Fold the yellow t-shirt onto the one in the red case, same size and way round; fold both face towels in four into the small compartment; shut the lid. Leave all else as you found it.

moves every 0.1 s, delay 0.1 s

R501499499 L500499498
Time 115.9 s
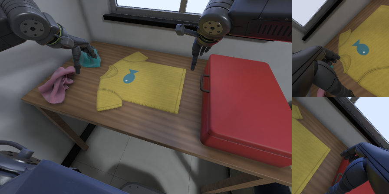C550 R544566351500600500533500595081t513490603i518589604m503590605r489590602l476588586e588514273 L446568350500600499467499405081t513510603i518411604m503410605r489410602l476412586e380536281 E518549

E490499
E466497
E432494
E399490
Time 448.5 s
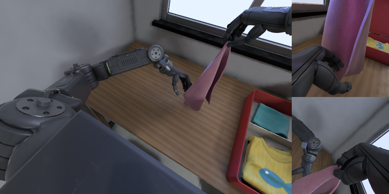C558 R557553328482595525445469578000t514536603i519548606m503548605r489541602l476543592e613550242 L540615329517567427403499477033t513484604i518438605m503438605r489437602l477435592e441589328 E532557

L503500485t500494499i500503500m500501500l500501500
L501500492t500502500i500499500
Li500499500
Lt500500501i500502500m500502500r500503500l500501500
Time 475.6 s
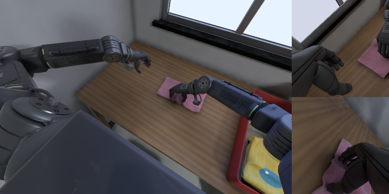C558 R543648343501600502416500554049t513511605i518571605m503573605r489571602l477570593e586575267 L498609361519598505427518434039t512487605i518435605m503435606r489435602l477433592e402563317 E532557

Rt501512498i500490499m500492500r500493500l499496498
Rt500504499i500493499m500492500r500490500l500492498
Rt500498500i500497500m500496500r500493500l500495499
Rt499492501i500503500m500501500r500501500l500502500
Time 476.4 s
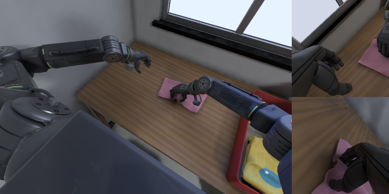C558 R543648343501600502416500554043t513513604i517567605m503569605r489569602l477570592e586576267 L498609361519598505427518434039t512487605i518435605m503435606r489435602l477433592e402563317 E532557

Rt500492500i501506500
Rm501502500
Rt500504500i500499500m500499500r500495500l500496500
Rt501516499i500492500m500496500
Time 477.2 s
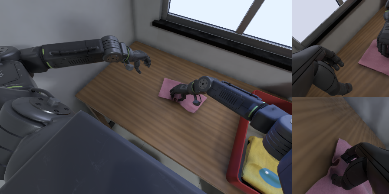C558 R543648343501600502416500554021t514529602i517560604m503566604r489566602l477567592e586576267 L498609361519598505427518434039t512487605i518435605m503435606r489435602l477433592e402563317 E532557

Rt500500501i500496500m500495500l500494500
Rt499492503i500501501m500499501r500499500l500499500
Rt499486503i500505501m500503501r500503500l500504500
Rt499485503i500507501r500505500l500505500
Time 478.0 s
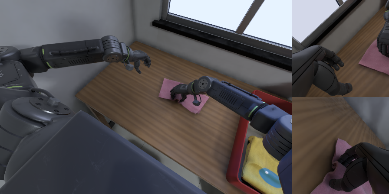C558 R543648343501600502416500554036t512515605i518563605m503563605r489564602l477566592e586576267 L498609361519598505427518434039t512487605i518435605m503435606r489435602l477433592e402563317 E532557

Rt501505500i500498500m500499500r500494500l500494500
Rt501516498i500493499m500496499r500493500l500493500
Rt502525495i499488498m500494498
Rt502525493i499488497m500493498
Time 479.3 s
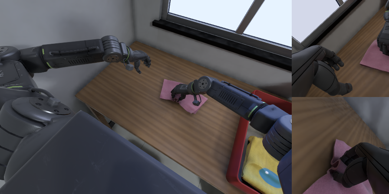C558 R543648343501600502416500554011t514531603i517553605m503555605r489552602l477552592e586576267 L498609361519598505427518434039t512487605i518435605m503435606r489435602l477433592e402563317 E532557

Rt499499500
Rt499499500r500497500l500498500
Rt499499500
Rt499498501i501500500r500500499l500501500
Rt499495501i501502500m500502500r500505500l500506500
Rt499494501i500504500m500503500r501508500l500509500
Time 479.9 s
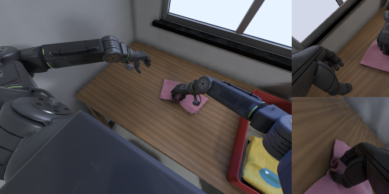C558 R543648343501600502416500554014t513527604i517553605m503554605r489550602l476551592e586576267 L498609361519598505427518434039t512487605i518435605m503435606r489435602l477433592e402563317 E532557

Rt500494500i500504500m500503500r501507500
Rt500494500i500504500m500503500l500505500
Ri500504501m501503501r500502500
Rt500495501i500504501
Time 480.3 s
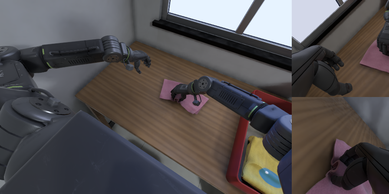C558 R543648343501600502416500554021t513522604i517556605m503557605r490557602l476559592e586576267 L498609361519598505427518434039t512487605i518435605m503435606r489435602l477433592e402563317 E532557

Rt500494501i500506501m501504501r500503500l500502500
R501502498t500494500i500506500m500505500l500502500
Rt500495500i500506500
Rt500496500
Rt500494500i500506500m500505501r500503500l501503500
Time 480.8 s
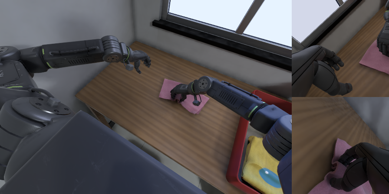C558 R543648343501600502416500554030t512518604i517560605m504561605r490560602l476561592e586576267 L498609361519598505427518434039t512487605i518435605m503435606r489435602l477433592e402563317 E532557

Ri501506500
Rt500493500i501507500m500506501r500504500l500504500
R501502498499500500500t501493501i501507501m499506501r500504500l500504500
Rt501493500i500507500m499507500r500504500l500504500
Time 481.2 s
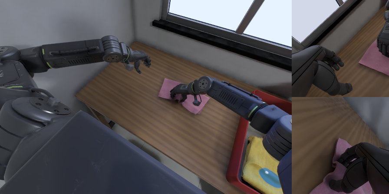C558 R543648343501600502416500554038t512514604i518565605m504564605r490563602l477564592e586576267 L498609361519598505427518434039t512487605i518435605m503435606r489435602l477433592e402563317 E532557

Rt501493500i500507500m499507500r500504500l500504500
Rt500493500i500507500m500507500r500504500l500504500
Rt500493500i500506500m500507500r500504500l500504500
R501502499500501500500t500494500i500506500m500506500r500504500
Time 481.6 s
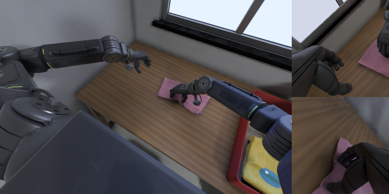C558 R543648343501600501416500554051t513507604i518571605m503571605r490568602l477570592e586576267 L498609361519598505427518434039t512487605i518435605m503435606r489435602l477433592e402563317 E532557

R501498500l500502500
R502493501t500504500i500499500m500500501r500498500l500498500
R503487503500500500500t500514500i500492500m500496500r500496500l500496500
R505482505t501523498i499487500m500492500l500497500
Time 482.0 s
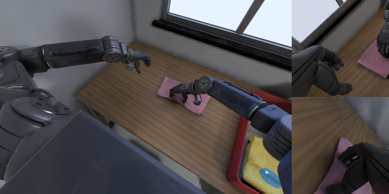C558 R543648343501600501416500555060t513503604i518576605m503576605r490571602l477572592e586575267 L498609361519598505427518434039t512487605i518435605m503435606r489435602l477433592e402563317 E532557

R507482510t501522497i499488499m500493499l500498500
R510486514t500492500i500503500m500500501r500504500l500505500
R510491515t499483501i501509500m500504500r500506500
R509494513
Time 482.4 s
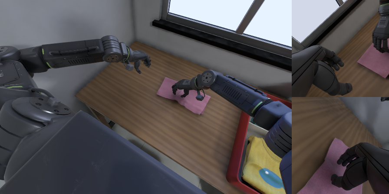C558 R545642346501600501416500555030t514523603i517564605m503568605r490568602l477570592e585573268 L497609361519598505427518434039t512487605i518435605m503435606r489435602l477433592e402563317 E532557

R506496508l500502500
R503498503i500501500m500501500
hold
hold
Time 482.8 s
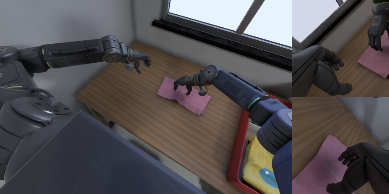C558 R548641350501600501416500555054t513506604i518573605m503573605r490573602l477574592e582573270 L498609361519598505427518434039t512487605i518435605m503435606r489435602l477433592e402563316 E532557

hold
R502502498t500499500i500501500m500501500r500501500l500502499e499499501
R504505497t500498500i500502500m500502500r500502500l500503499e499501501
R506509496501500500500r500502500e499504499
R506512495t500498500m500502500
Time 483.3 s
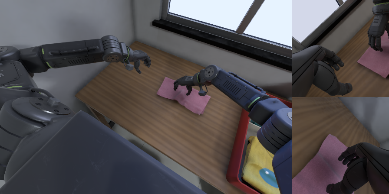C558 R548641350501600501416500555056t513505604i518574605m503574605r490574602l477574592e582573270 L498609361519598505427518434039t512487605i518435605m503435606r489435602l477433592e402563316 E532557

R504514496
R502513497
R501511499
R500508499
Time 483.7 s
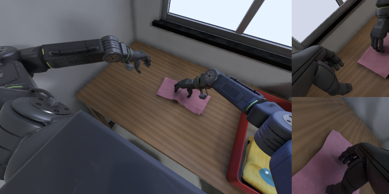C558 R550646349501600502416500555059t513503604i518575605m503575605r490575602l477576591e581576270 L497609361519598505427518434039t512487605i518435605m503435606r489435602l477433592e402563317 E532557

R500505499
hold
hold
hold
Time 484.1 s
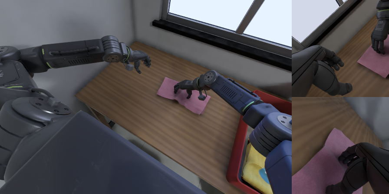C558 R550648350501600502416500555059t513503604i518575605m503575605r490575602l477576591e580577270 L498609361519598505427518434039t512487605i518435605m503435606r489435602l477433592e402563317 E532557

Rt500504500i500497500m500499500r500495500l500496500
Rt500509500i499495500m500498500r500493500l500494500
Rt500514500i499493500m500497500l500495500
Rt500513500i500493500m500496500r500496500l500497499
Rt501517498i500489500m500494500r500497500l500498500
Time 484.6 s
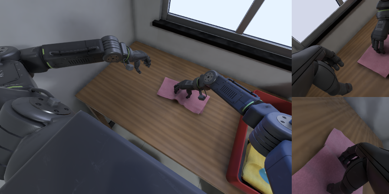C558 R550648350501600502416500555052t513509604i517572605m503574605r490570602l477570592e580577270 L498609361519598505427518434039t512487605i518435605m503435606r489435602l477433592e402563317 E532557

Rt501511499i500491500m500494500r500496500l500496500
Rt501509499i500492500m500494500r500495500l500495500
Rt500503500i500494500m500495500r500494500l500494500
Rt500501500i500496500
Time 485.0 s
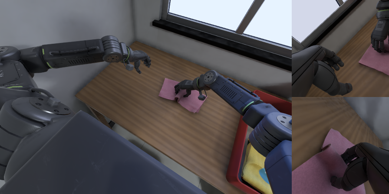C558 R550648350501600502416500555031t513522603i517564605m503568604r490565602l477566592e580577270 L498609361519598505427518434039t512487605i518435605m503435606r489435602l477433592e402563317 E532557

Rt500496501i500499500r500499500l499500500
Rt500492501i500503500m500500501r500503500l500504500
Rt500491501r500505500l500505500
Rt500491501i500504500
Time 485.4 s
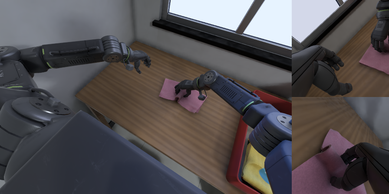C558 R550648350501600502416499555032t513519604i518563605m503565605r490563602l477565592e580577270 L498609361519598505427518434039t512487605i518435605m503435606r489435602l477433592e402563317 E532557

Rt500492500r500502500
Rt500493500i500504500
hold
Rt500504500i500499500m500499500r500495500l500495500
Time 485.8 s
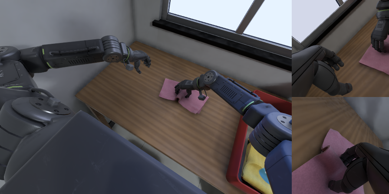C558 R550648350501600502416500555040t513512604i517565605m503565605r490566602l477567592e580577270 L498609361519598505427518434039t512487605i518435605m503435606r489435602l477433592e402563317 E532557

Rt501515498i500494499m500497499r500494500l500494500
Rt502524496i500489499m500494499
Rt502524494i500488498m500493499
Rt501518495i500489498m500493499r500497500l500497500
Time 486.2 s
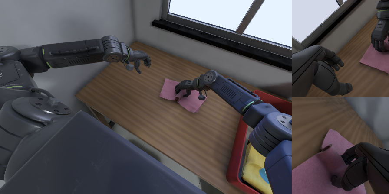C558 R550648350501600502416500555021t514527602i517559604m503562604r490560602l477562592e580577270 L498609361519598505427518434039t512487605i518435605m503435606r489435602l477433592e402563317 E532557

Rt501508498i500492499m500494500r500495500l500495500
Rt501508497i500491498m500494499r500495500l500495500
Rt501507498r500495500l500496500
R501501497t501511496i499489498m501494499l500497500
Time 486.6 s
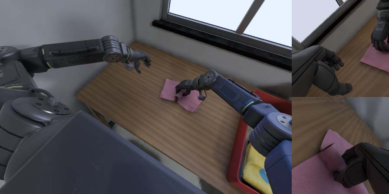C558 R550648350501600502416500555012t513533601i518557604m503557604r490556602l477557592e580578270 L498609361519598505427518434039t512487605i518435605m503435606r489435602l477433592e402563317 E532557

Rt501512496r500497500l500497500
Ri499488497m500495499
Rt502513495i500487497m500494499r500497500l500498500
Ri500487496r500497500l500498500
Rt502514494m500494498
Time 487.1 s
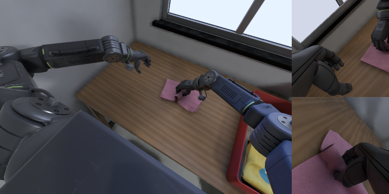C558 R550648350501600502416499555009t513533602i517556605m503555605r490552603l477553592e580577270 L498609361519598505427518434039t512487605i518435605m503435606r489435602l477433592e402563317 E532557

Ri500486496m500494498r500497499l500498500
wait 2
Rt502515494m500494498r500497500
Rl500499500
hold
Ri499486496m501493498
hold
Rt502516494
Rt502516493i499485495r500497499l500499500
Rt502517493
hold
R501501498
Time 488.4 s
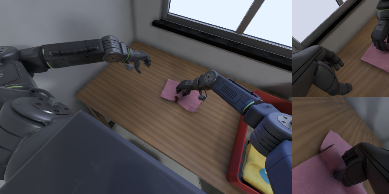C558 R550648350501600502416499555008t513533602i517555606m504553605r489550603l476549592e580577270 L498609361519598505427518434039t512487605i518435605m503435606r489435602l477433592e402563317 E532557

R501495498
R501488498
R501477498499501500500m500493497
R501467497
R502461496499502501500e519474497
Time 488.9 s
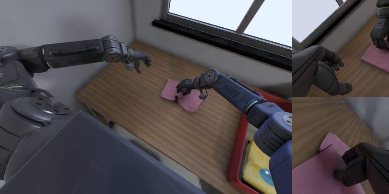C558 R550645349501600501416500555008t513533602i517555606m504553605r489549603l476549592e582575269 L498609361519598505427518434039t512487605i518435605m503435606r489435602l477433592e402563316 E532557

R504459495500504501500
R506459492500507501500
R510458488500509502500
R514458484501512502500
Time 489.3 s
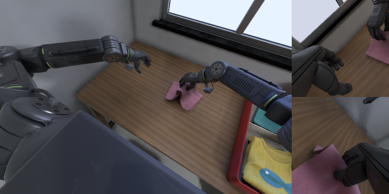C558 R551631348501600501419500558008t513533602i517555606m503553605r489549603l476549592e590566267 L497609361519598505427518434039t512487605i518435605m503435606r489435602l477433592e402563316 E532557

R518459480502515503500l500499500
R520460477503518503500e533463473
R522461475503519503500e530460470 Le502502501
R523462474503520503500e526458469
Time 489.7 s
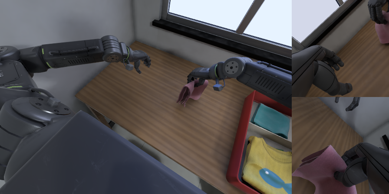C558 R556617342499600504430496571008t511533602i517554606m503553605r489549603l476548592e602554259 L497609361519598505427518434039t512487605i518435605m503435606r489435602l477433592e402563316 E532557

R525465473503521503500r500497499
R527468472504521504500
R530472470504521503500
R532477468504521503500
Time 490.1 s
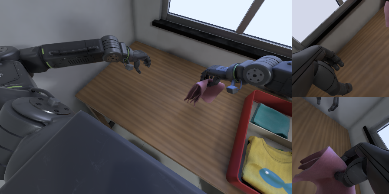C558 R565605334497600509450491586008t510533602i517554606m503553605r489549603l476548592e610540247 L497609361519598505427518434039t512487605i518435605m503435606r489435602l477433592e402563317 E532557

R534482467505521502500t505517493
R536486467505521502500
R537488467505521501500m500492497
R538490468505521501500e513509453
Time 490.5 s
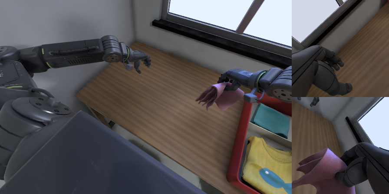C558 R576598323497599516473484595008t509533602i517553606m503553605r489550603l476548592e617536231 L497609361519598505427518434039t512487605i518435605m503435606r489435602l477433592e402563317 E532557

R538491468504520501500i500486495e510508453
R539493469503519501500m501492497e507508455
R540494469502518500500i499486495e504509458
R541497471501516500500t507518493r501495498e502507460
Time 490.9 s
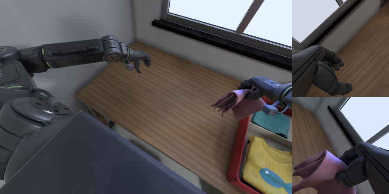C558 R589595312499598522496478598007t508533602i519553605m503553606r489550603l476548592e621539214 L497609361519598505427518434039t512487605i518435605m503435606r489435602l477433592e402563317 E532557

R542499472499515500500
R543501473498513500500
R543501474497513500500i499486495l501499500
R543501474497512500500t507519492m500491497
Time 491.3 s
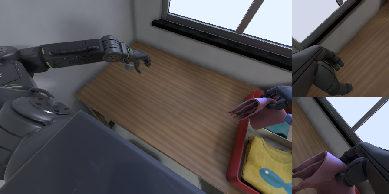C558 R603594303503598522514478597007t508533603i518552605m504553606r489549603l476548592e621541200 L497609361519598505427518434039t512487605i518435605m503435606r489435602l477433592e402563317 E532557

R542501474497512500500
R542502474497512501500
R542502474497512501500
R542502475497512501500t508520492
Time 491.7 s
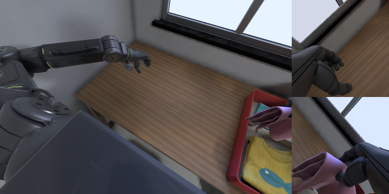C558 R618595294505598518528482594007t507532603i518551605m503553606r489549603l477547592e620544190 L497609361519598505427518434039t512487605i518435605m503435606r489435602l477433592e402563317 E532557

R541501476497512500500
R535501479497510500500i499487495l500499500
R527501483498508500500
R516500489
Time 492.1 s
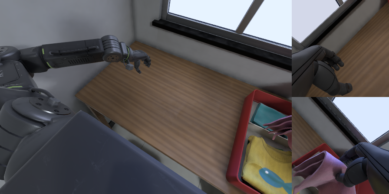C558 R632596285506599514541485590007t506532603i518550605m503553606r489549603l477547592e618546184 L497609361519598505427518434039t512487605i518435605m503435606r489435602l477433592e402563317 E532557

Rm500491496
R501499498500501499500
hold
hold
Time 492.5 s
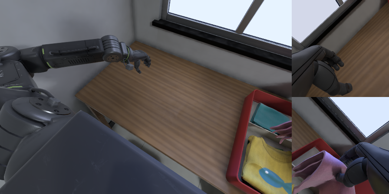C558 R636596283506599513544486589007t506532603i518550605m503552606r489549603l477546592e617546182 L497609362519598505427518434039t512487605i518435605m503435606r489435602l477433592e402563317 E532557

hold
hold
hold
R499499500
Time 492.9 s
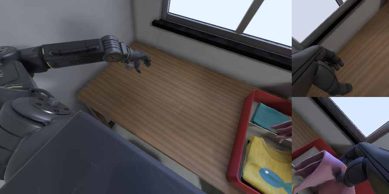C558 R636596283507599512544486589007t506532603i518550605m503552606r489549603l477546592e617546182 L497609361519598505427518434039t512487605i518435605m503435606r489435602l477433592e402563317 E532557

hold
hold
hold
hold
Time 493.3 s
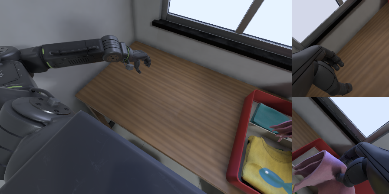C558 R636596283507599512544486589007t506532603i518550605m503552606r489549603l477546592e617546182 L497609361519598505427518434039t512487605i518435605m503435606r489435602l477433592e402563317 E532557

hold
R499499499 E493499
E471496
E438493
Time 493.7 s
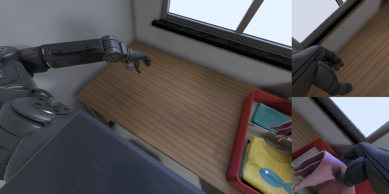C558 R636596284507599512544486589007t506532603i518550605m503552606r489549603l477546592e617546182 L497609361519598505428518433039t512487605i518435605m503435606r489435602l477433592e401563317 E532557

E404489
E380486
E373485
E384487
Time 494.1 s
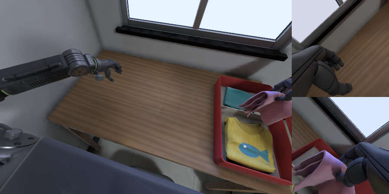C555 R613596324502599514514486598007t506532603i518550605m503552606r489549603l477546592e627547222 L456610354517598511452518414039t512487605i518435605m503435606r489435602l477433592e380564281 E513555

E413490
E448494
hold
hold
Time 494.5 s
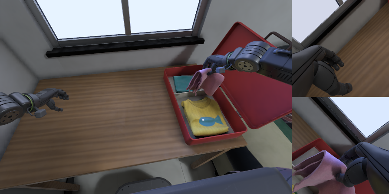C553 R566597361497599514473486595007t506532603i518550605m503552606r489549603l477546592e620548274 L411610326511598517491518402039t512487605i518435605m503435606r489435602l477433592e370565229 E490552

hold
hold
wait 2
R499506499499501500500
R498513498e496497505
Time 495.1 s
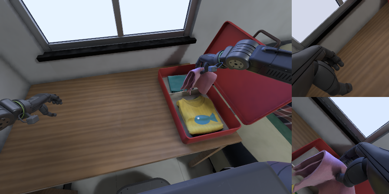C552 R562597363496599514470486594007t506532603i518550605m503552606r489549603l477546592e619548278 L408611323510598517494518402039t512487605i518435605m503435606r489435602l477433592e370565224 E488552

R497523498498501499500
R496529498497502499500
R495534498496502499500
R495535499496503499500
